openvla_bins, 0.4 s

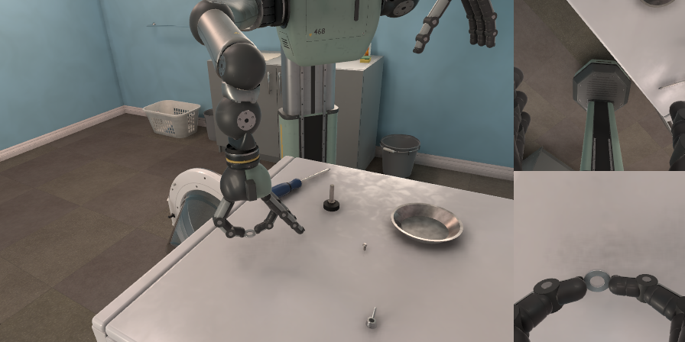R -12 120 715, 8 91 40, 97 -17 19, 17, tips 0 -20 129, 23 91 139, 0 15 131, -23 92 138. L 405 -268 771, 6 89 46, -97 16 -18, 126, tips 0 76 145, 23 -74 147, 0 -74 147, -23 -74 147. Camera 472, -6 -89 -46

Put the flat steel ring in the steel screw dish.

179 111 128 123 131 124 6 128 128 128 128 128 128 128 128 128 128 128 128 128 128 128 128 128 128 255 128 128 128 128 128 128 128 128 128 128 128 128
